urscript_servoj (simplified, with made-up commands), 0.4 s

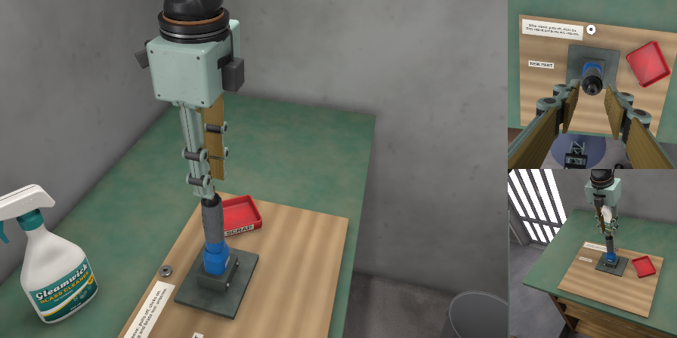R joints 1 29 95 0 56 -1, 795 -18 301, 0 0 -100, 0 -100 0, 40. Torso joints 148. Camera 555 454 727, 25 -74 -62, -95 -32 0
servoj([0.0229, 0.4987, 1.6658, -0.0031, 0.9793, -0.0171])
rq_move(197)
set_torso([0.148])

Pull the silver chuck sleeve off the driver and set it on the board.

servoj([0.0230, 0.5085, 1.6827, -0.0025, 0.9487, -0.0175])
